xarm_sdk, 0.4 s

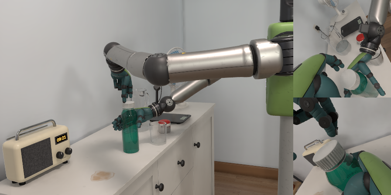R 666 40 127, 5 94 -34, 100 -5 -1, 96, tips 15 -13 123, 21 106 124, 4 106 125, -12 107 122, -28 104 102. L 665 29 242, 0 -1 -100, -29 96 -1, 78, tips 16 0 124, 24 -93 126, 6 -94 125, -10 -41 66, -22 -39 59. Camera 18 1201 499, 42 -89 -19, -91 -42 -5
right.set_servo_cartesian([666.0, 40.3, 126.8, -178.8, -70.0, 85.8])
right.set_gripper_position(850)
right.move_thumb(15.5, -12.8, 122.8)
right.move_index(21.2, 106.0, 123.8)
right.move_middle(4.1, 106.1, 125.4)
right.move_ring(-12.2, 106.6, 121.7)
right.move_little(-28.4, 104.2, 102.3)
left.set_servo_cartesian([664.6, 29.4, 242.0, -179.4, -0.1, -163.3])
left.set_gripper_position(695)
left.move_thumb(15.6, -0.1, 124.3)
left.move_index(24.0, -93.5, 125.7)
left.move_middle(6.2, -93.6, 125.1)
left.move_ring(-9.7, -40.6, 65.5)
left.move_little(-21.5, -38.9, 59.4)

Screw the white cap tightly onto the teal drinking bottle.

right.set_servo_cartesian([665.3, 31.1, 129.8, -179.0, -70.0, 85.9])
right.set_gripper_position(847)
right.move_thumb(15.5, -12.8, 123.1)
right.move_index(21.0, 106.1, 123.7)
right.move_middle(3.7, 106.5, 125.8)
right.move_ring(-12.0, 106.6, 121.4)
right.move_little(-28.2, 104.1, 102.4)
left.set_servo_cartesian([606.7, 47.8, 300.3, -179.4, -0.1, -163.3])
left.set_gripper_position(698)
left.move_thumb(15.5, -0.2, 124.3)
left.move_index(24.1, -93.4, 125.7)
left.move_middle(6.4, -93.7, 124.7)
left.move_ring(-9.8, -40.3, 65.9)
left.move_little(-21.4, -38.9, 59.5)
